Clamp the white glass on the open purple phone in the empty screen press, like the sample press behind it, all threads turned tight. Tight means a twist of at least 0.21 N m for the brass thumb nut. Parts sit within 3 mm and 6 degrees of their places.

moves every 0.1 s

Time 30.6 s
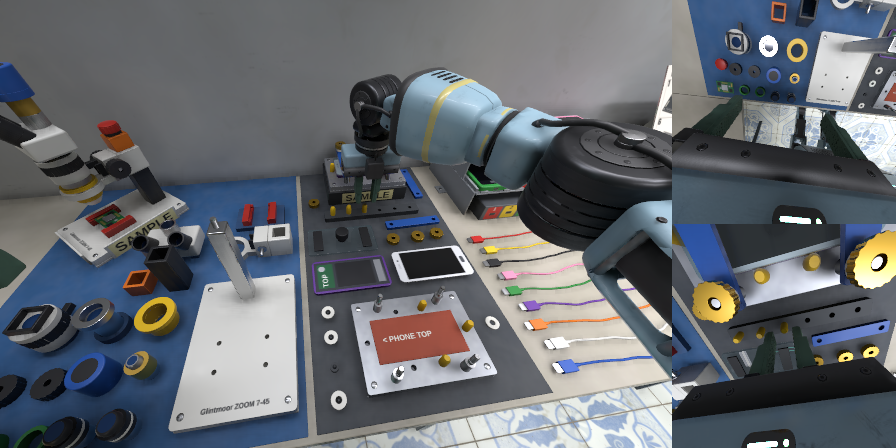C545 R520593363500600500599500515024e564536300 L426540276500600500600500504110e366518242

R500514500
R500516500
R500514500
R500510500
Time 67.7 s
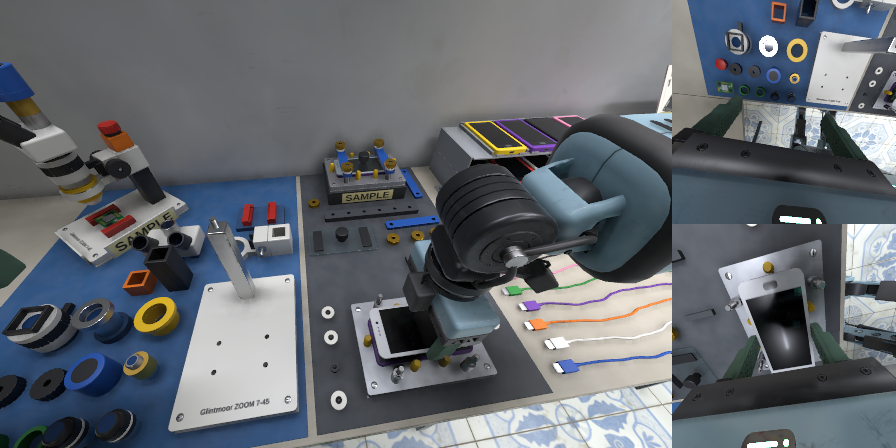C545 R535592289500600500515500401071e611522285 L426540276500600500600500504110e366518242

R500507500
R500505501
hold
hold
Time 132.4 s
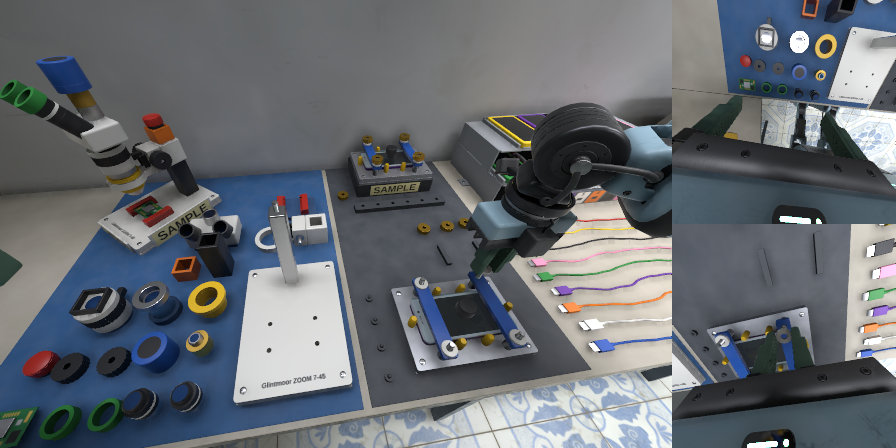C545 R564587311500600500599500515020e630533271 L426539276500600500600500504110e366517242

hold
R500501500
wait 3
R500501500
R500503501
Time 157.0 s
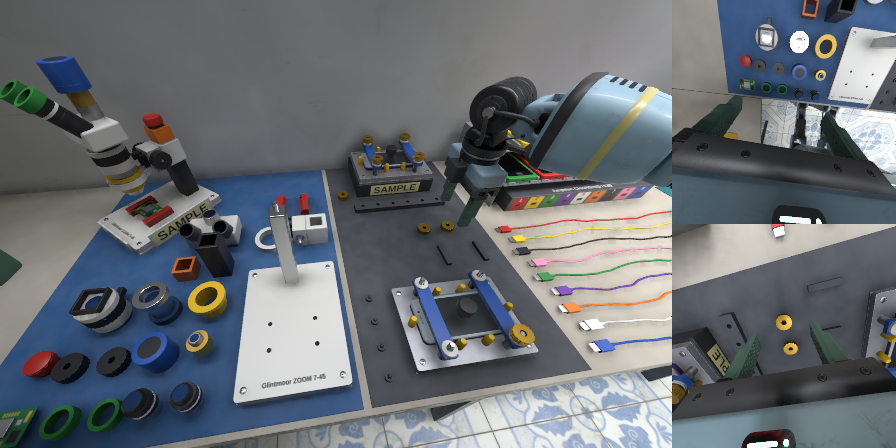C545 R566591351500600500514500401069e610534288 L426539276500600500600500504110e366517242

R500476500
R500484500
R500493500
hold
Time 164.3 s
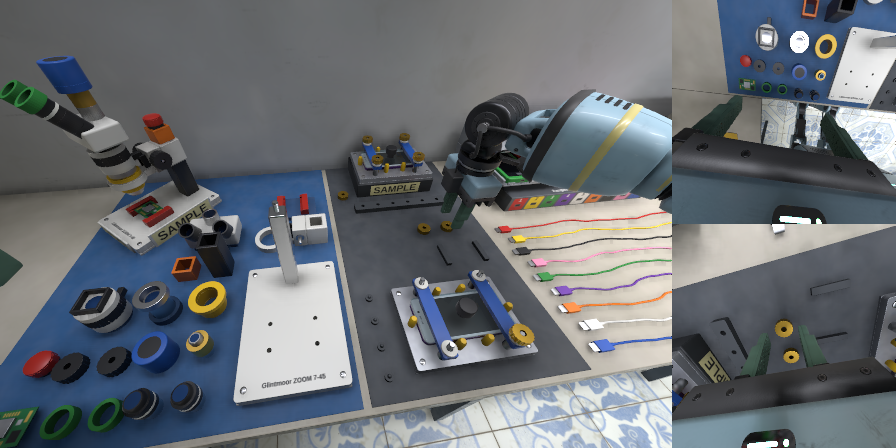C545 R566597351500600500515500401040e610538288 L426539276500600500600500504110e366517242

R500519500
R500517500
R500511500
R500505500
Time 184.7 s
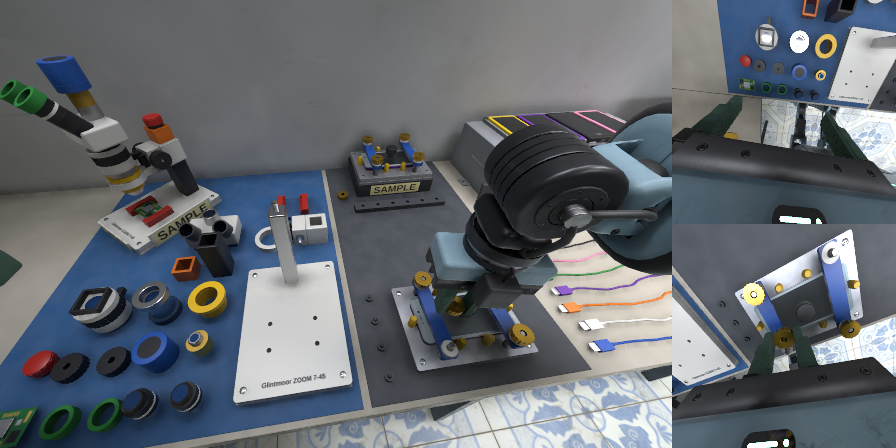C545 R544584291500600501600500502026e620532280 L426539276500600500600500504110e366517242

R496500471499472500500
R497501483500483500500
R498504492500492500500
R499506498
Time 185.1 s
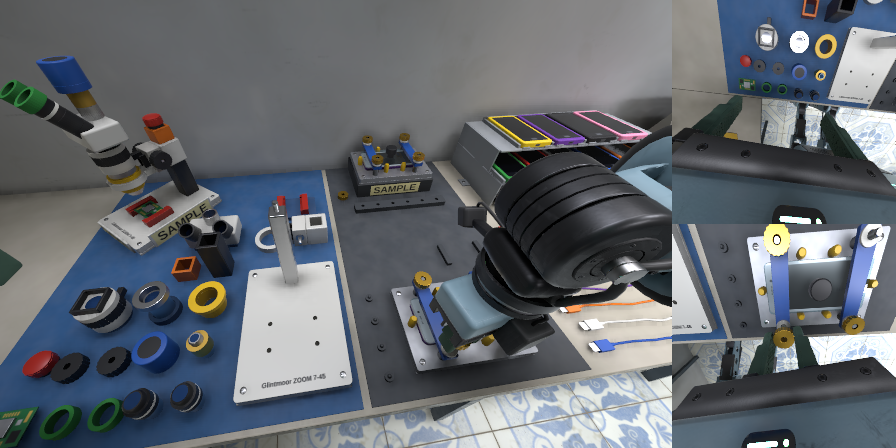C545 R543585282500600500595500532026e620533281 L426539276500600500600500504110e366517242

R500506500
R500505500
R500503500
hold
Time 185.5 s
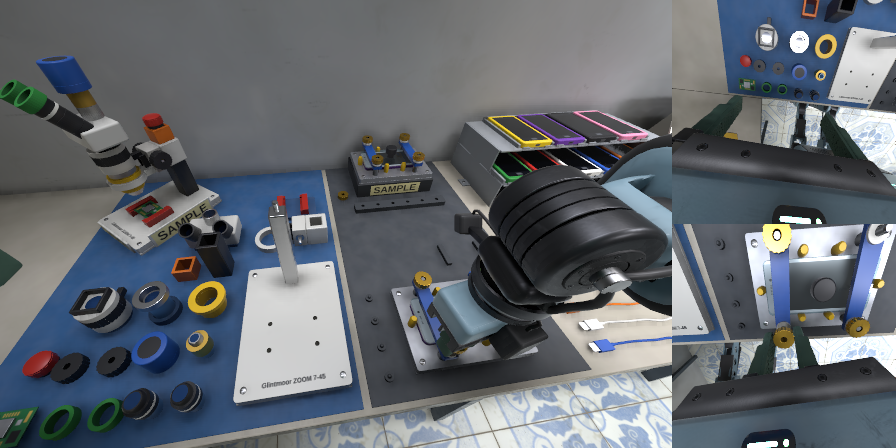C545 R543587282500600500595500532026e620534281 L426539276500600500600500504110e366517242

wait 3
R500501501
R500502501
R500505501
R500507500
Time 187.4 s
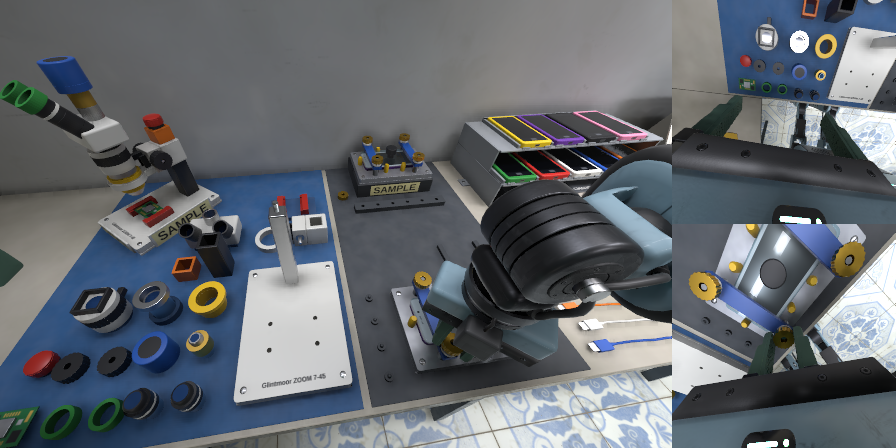C545 R542590282500600500584500446026e620535281 L426539276500600500600500504110e366517242

R500502500500500500510
hold
hold
hold
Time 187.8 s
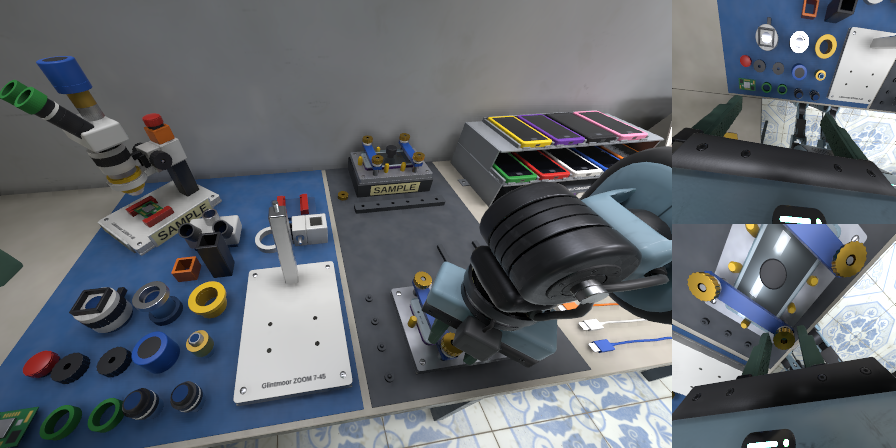C545 R542591282500600500584500446036e620536281 L426539276500600500600500504110e366517242

hold
R498500501
R495500502
R493500497
R491500492
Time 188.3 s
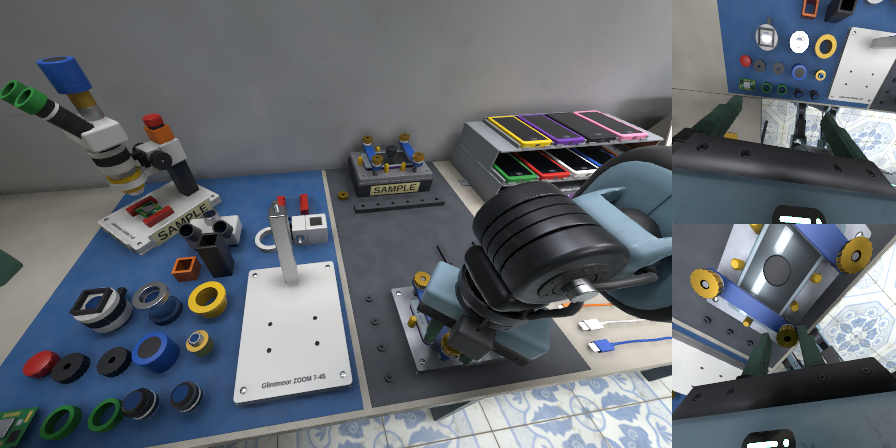C545 R541591282500600500584500446037e618535283 L426539276500600500600500504110e366517242

R488500492
R485500497e484496510
R483499503e485495510
R485499509
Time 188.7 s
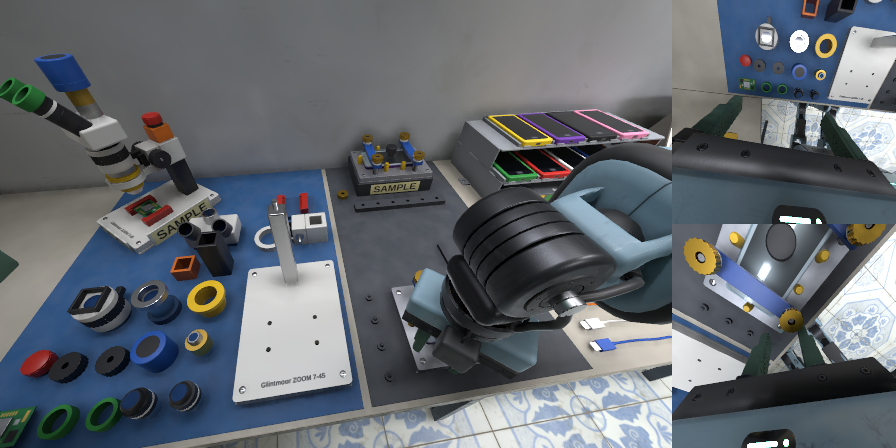C545 R535590280501600500584499446036e612534287 L426538275500600500600500504110e366517242

R490500513
R495501514500500500500
R501500516
R508500516
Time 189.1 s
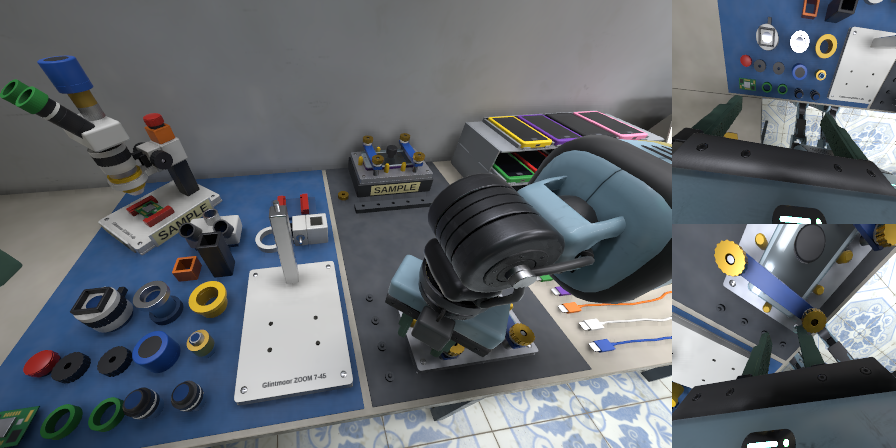C545 R532591285500600500584500446036e610534288 L426539276500600500600500504110e366517242

R511500514
R511500512
R513500508
R516500503
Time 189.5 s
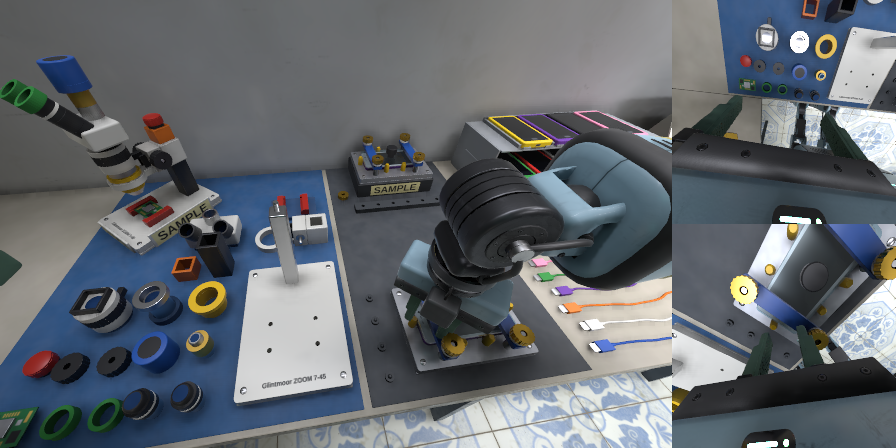C545 R536591291500600500584500446035e614535286 L426539276500600500600500504110e366517242

R517500496
R515500491
R510500487
R506500484
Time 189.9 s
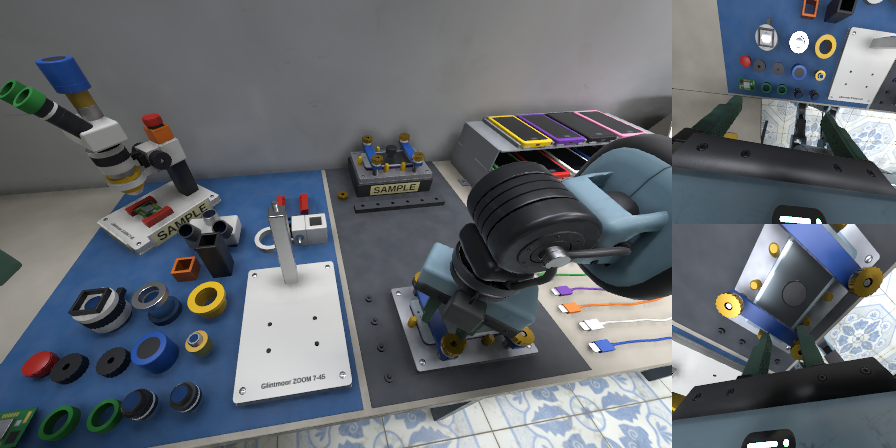C545 R542591289500600501584500446036e619536282 L426539276500600500600500504110e366517241

R499500482e501495499
R492499483e495494504
R490499485e493498506
R490500488 Le500501501
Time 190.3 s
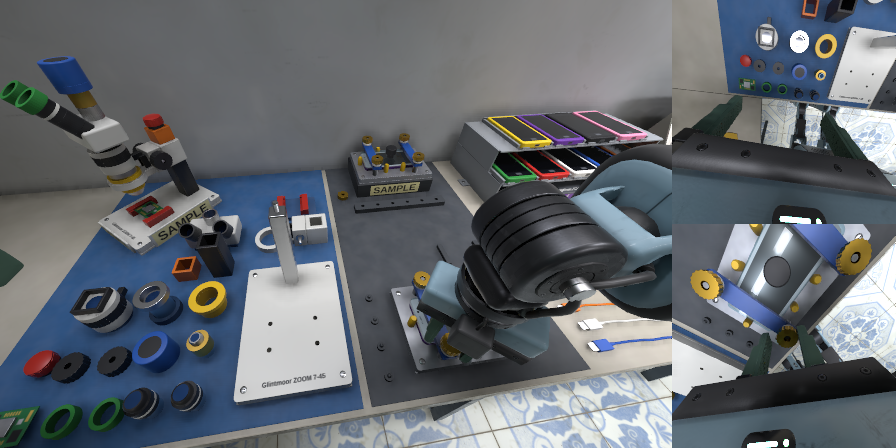C545 R541591282501600500584500446036e618535283 L426540276500600500600500504110e366517242

R488500492
R485500497
R484499503
R485499509
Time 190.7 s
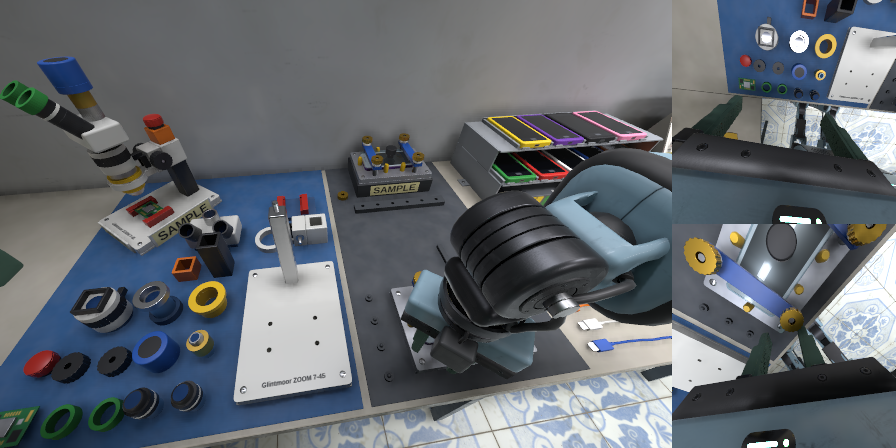C545 R535591280501600500584499446036e612535287 L426539276500600500600500504110e366517242

R490499513
R495500514
R502500516e504496498
R508500515e508496495
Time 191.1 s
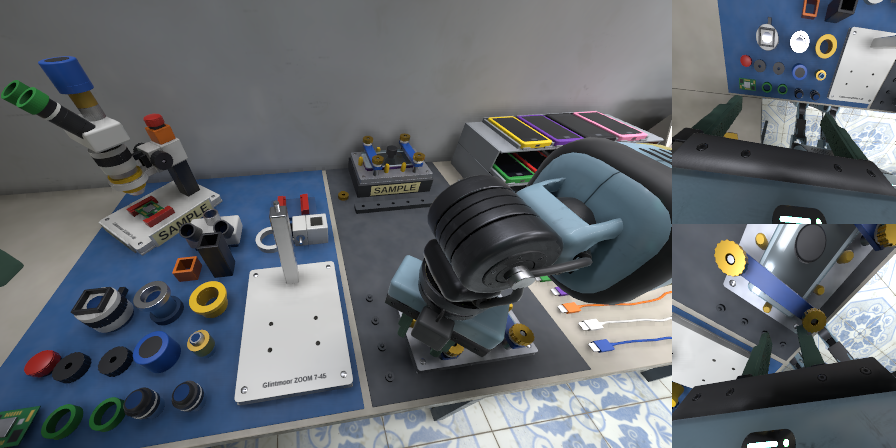C545 R532591285500600500584500446036e610535288 L426539276500600500600500504110e366517242

R511500514
R512499512
R514499508
R516499503
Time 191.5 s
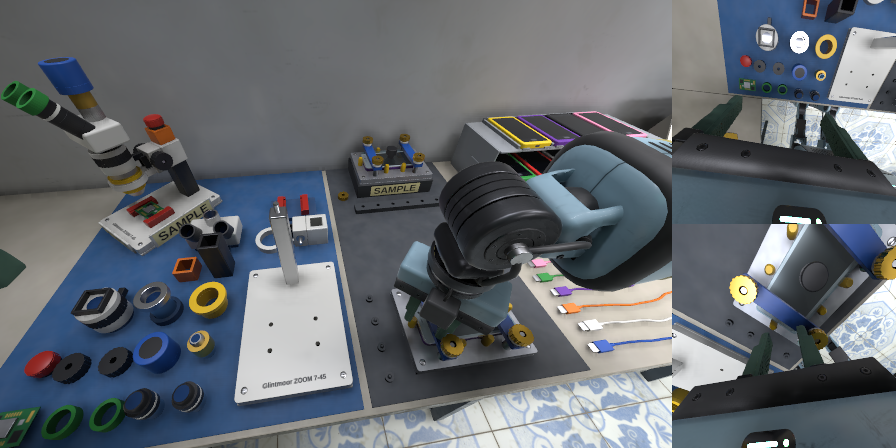C545 R536591291499600500584501446035e614535286 L426540276500600500600500504110e366518242

R517499496
R515499491
R510499487
R505499484
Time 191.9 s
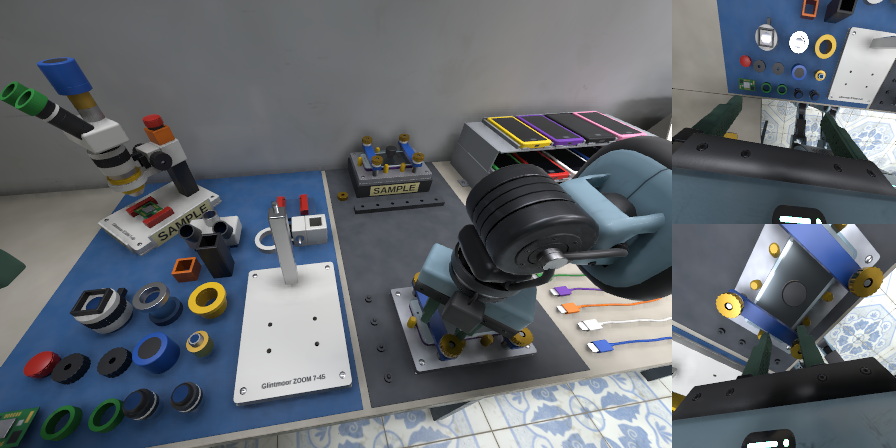C545 R542591289500600501584500446036e619536282 L426540276500600500600500504110e366518242

R499500482
R492499483
R490499485
R489500488
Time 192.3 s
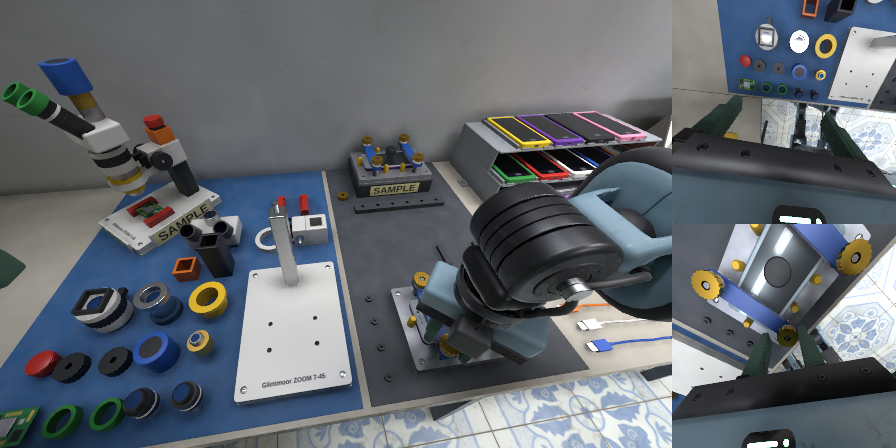C545 R541591282501600500584500446037e618536283 L426540276500600500600500504110e366518242

R487500492
R485500497
R484500503
R486500509e487497508
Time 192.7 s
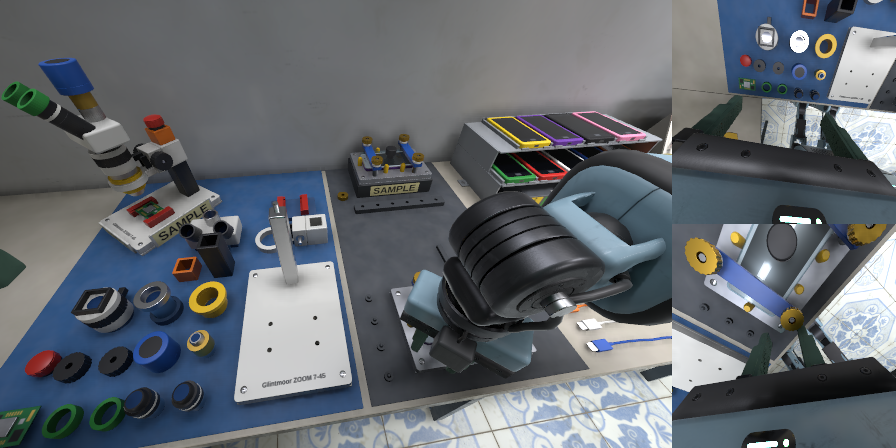C545 R535591280501600500584499446036e612536287 L426540276500600500600500504110e366518242

R490500512e493495505
R494499512e495499503
R495499505e495501503
R496499494e495498503
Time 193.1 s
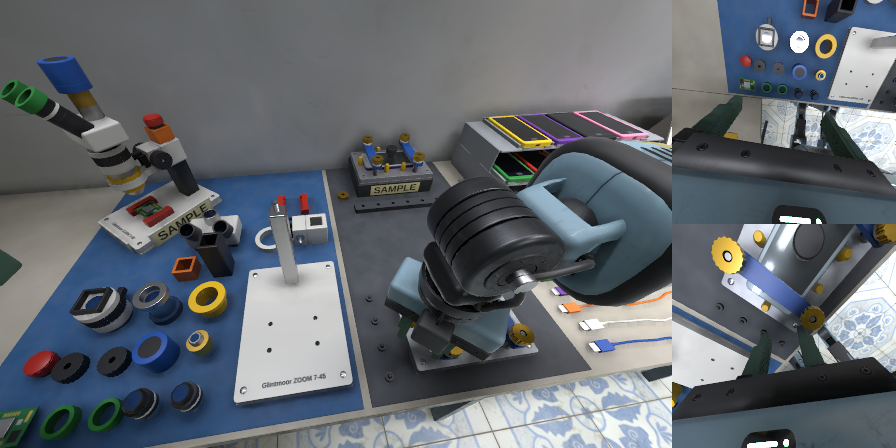C545 R532591283500600500584500446036e608534289 L426539276500600500600500504110e366517242

R505500487
R516500485
R522500491
R521500499
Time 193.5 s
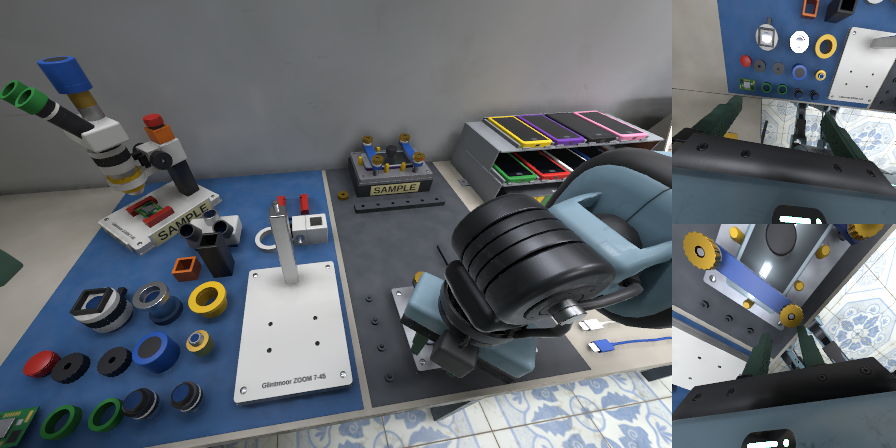C545 R537591279500600500584500446036e614534286 L426539276500600500600500504110e366517242

R517500507
R513500512
R507500509
hold
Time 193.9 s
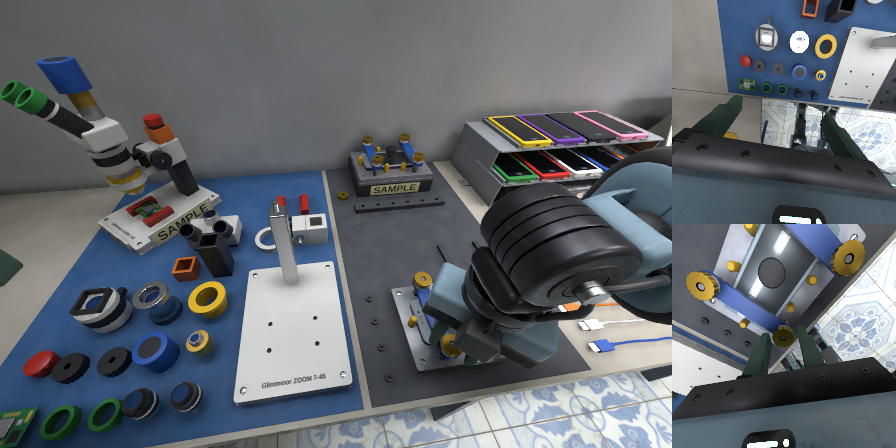C545 R542591282500600500584500446036e620535281 L426539276500600500600500504110e366517242

hold
hold
R500500500500476500500
R500500500500453500500e500499500
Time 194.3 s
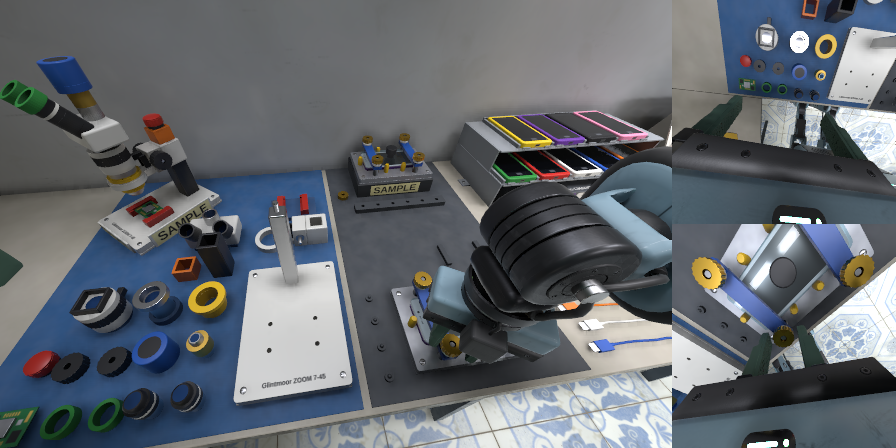C545 R542591282500600500595500468036e620536281 L426539276500600500600500504110e366517242

R500500501500445500500
R500500500500445500478
R500501500500463500500
R500500500500486500500
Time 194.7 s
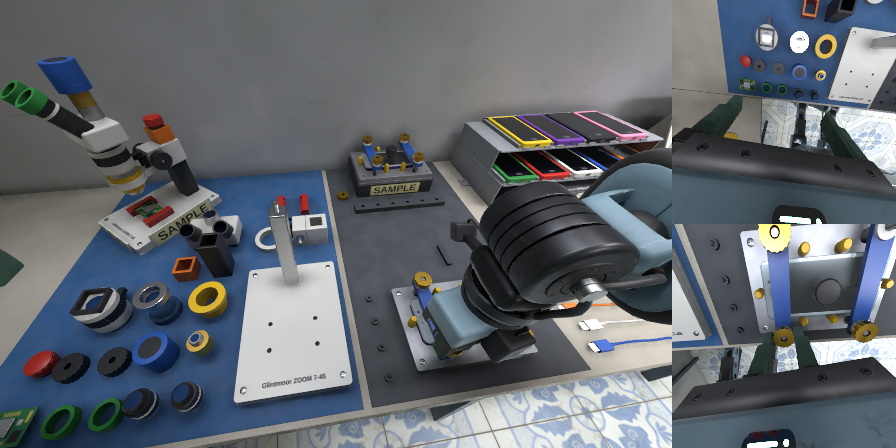C545 R542591282500600500595500530026e620537281 L426539276500600500600500504110e366517242

hold
R500500500500501500500
R500500500500518500500e499497500
R500500500500540500500
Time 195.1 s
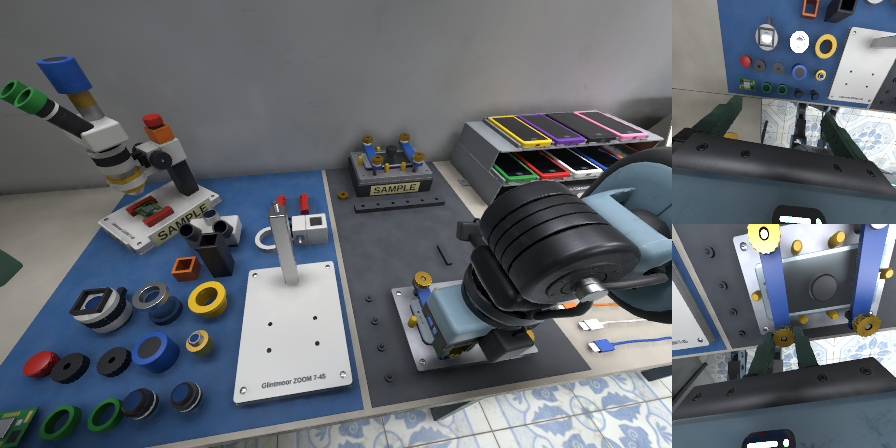C545 R542590282500600500599500513026e620536281 L426539276500600500600500504110e366517242

R500500500500552500500e499497500
R500500500500554500500
R500500500500554500500e499497500
R500500500500554500500
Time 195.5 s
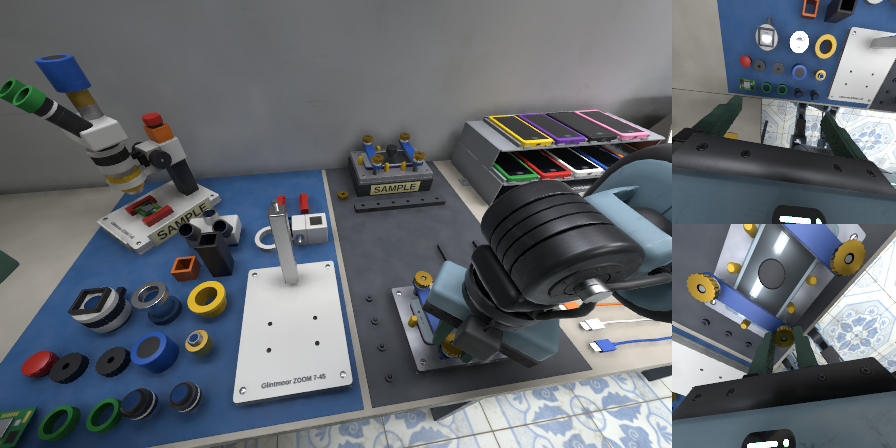C545 R542590282500600500577500437026e620535281 L426539276500600500600500504110e366517242

R500500500500554500500e499496500
R500500500499554500500
R500500500499554500500e499496500
R500500500500554500500
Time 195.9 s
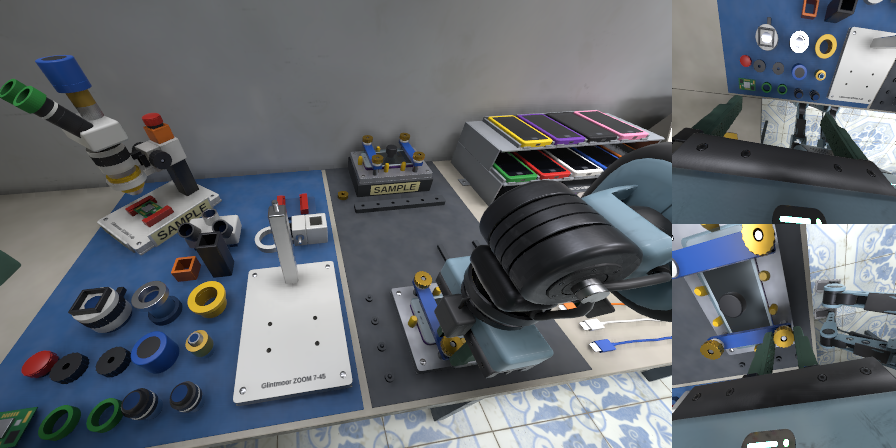C545 R542590282500600500517500401026e619533281 L426539276500600500600500504110e366517242

R500500500500555500500
R500500500499554500500e502495499
R500500500499554501500
R500500500500553500500
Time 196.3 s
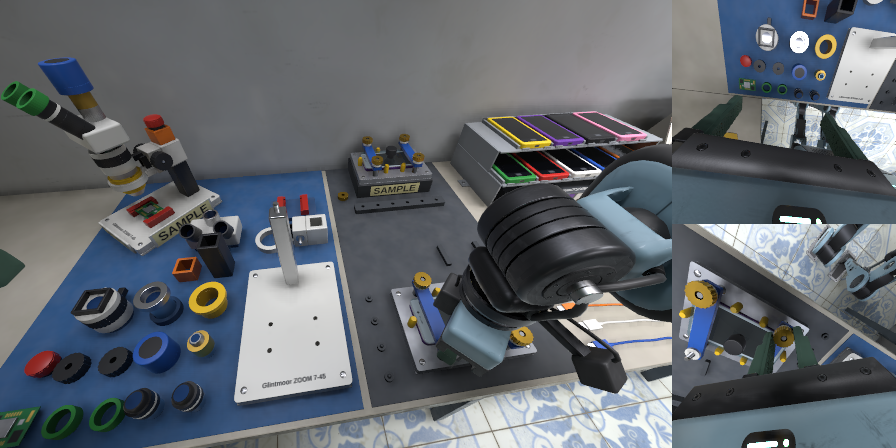C545 R542591282500600500431501428026e619533281 L426540276500600500600500504110e366517242

R500500500500548500500
R500500499500540501500e501497499
R500500499500531500500
R500500500499521500500
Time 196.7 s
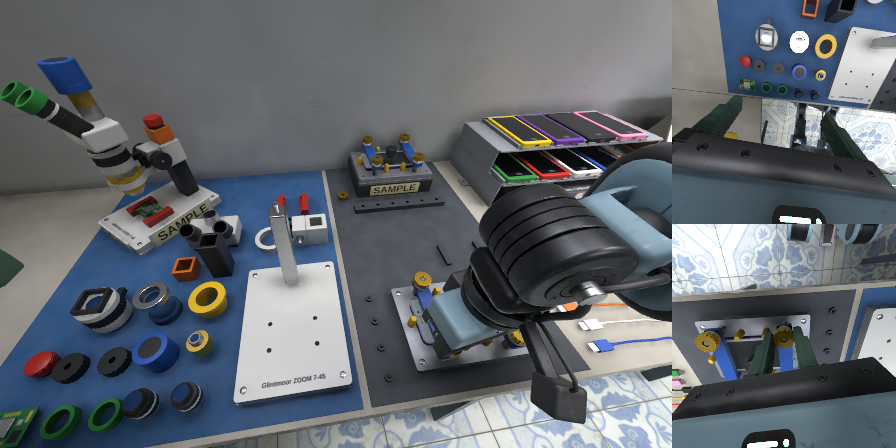C545 R542591282501600500404501473026e619532281 L426539276500600500600500504110e366517242

R500500500500512500500
hold
R500500500
hold
R500500500500501500510
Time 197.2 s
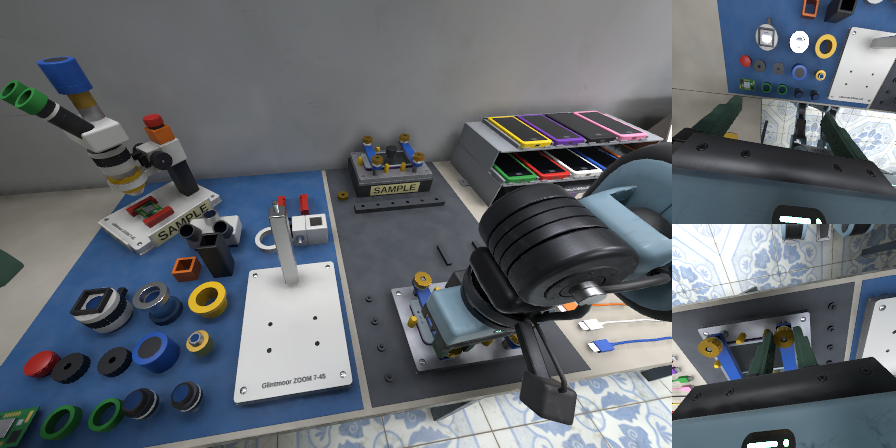C545 R542591282500600500402500479026e619532281 L426539276500600500600500504110e366517242

R500500500500501500508
hold
hold
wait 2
R500493500
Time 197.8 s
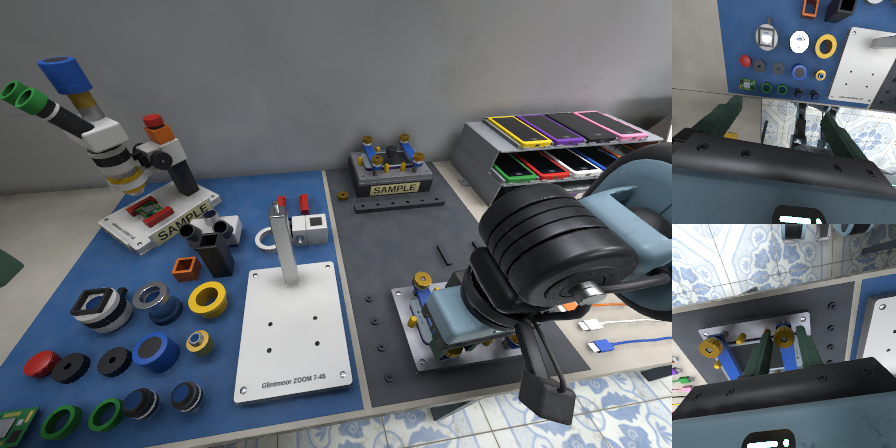C545 R542591282500600500402501479034e619532281 L426539276500600500600500504110e366517242

R499486502
R496484509500502500500
R493486518499504500500
R488491532499507500500e487493509
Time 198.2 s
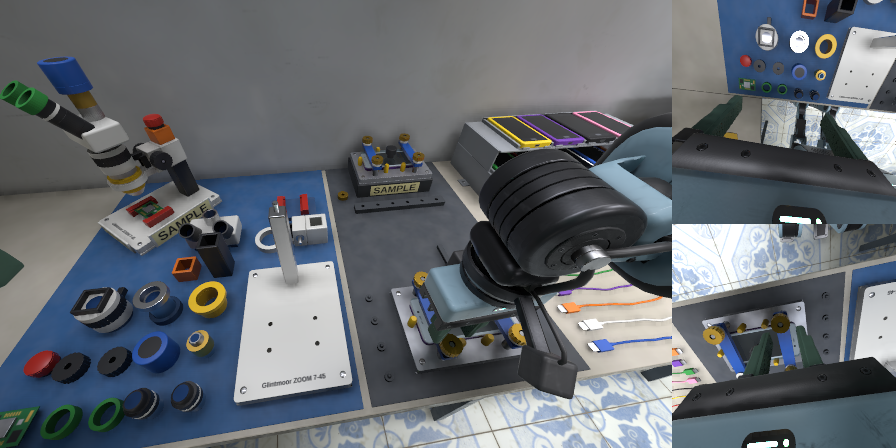C545 R541585286500600500402500483034e618529282 L426539276500600500600500504110e366517242

R482497544500509500503
R480500549500510500500
R479500551500511500500
R480500552501511500500
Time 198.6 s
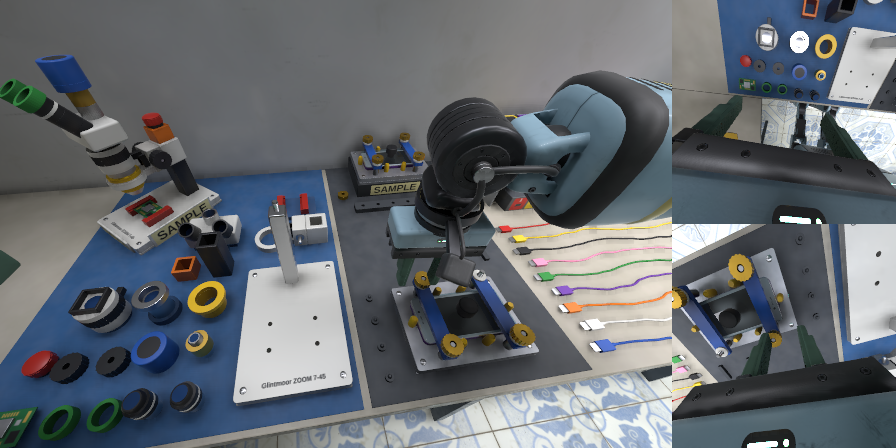C545 R532583307501600499400501498037e607528289 L426539276500600500600500504110e366517242

R480500552501511501500e470499515
R479501552501511501500
R479501552501511500500
R479501552500511500500
